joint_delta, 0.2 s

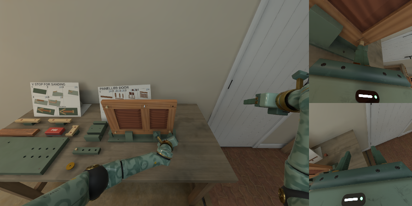R joints 32 32 18 124 77 -134 59, 488 -442 382, 77 -16 -62, -21 -98 0, 62. L joints 44 -2 -80 62 -15 -53 139, 556 -105 69, 87 -30 -40, -1 -82 58, 0. Torso joints 423. Base. Head 0 36. Camera 125 0 646, 81 0 -59, 0 -100 0

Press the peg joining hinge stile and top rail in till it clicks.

R500501501501503498502500 L493506500519498482502500 B501500500
